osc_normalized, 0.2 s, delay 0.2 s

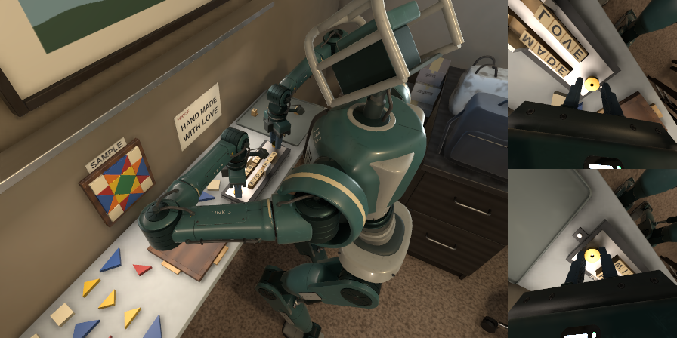R 337 -178 45, 1 0 -100, -85 52 -1, 27. L 336 85 54, 0 0 -100, -58 82 0, 35. Base. Camera -19 585 802, 35 -59 -73, -87 -50 -1

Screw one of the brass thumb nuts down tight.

[0.000, 0.000, 0.000, 0.000, 0.000, 0.000, 0.75, 0.001, 0.000, -0.008, 0.000, 0.000, 0.000, 0.75, 0.000, 0.000, 0.000]
